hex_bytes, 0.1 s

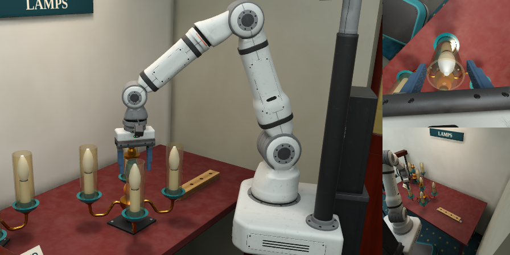R -147 547 1307, 1 100 0, -94 1 -33, 72. Camera 809, 1 30 95, 100 -4 0

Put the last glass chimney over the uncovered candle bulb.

8057F0753800800800593
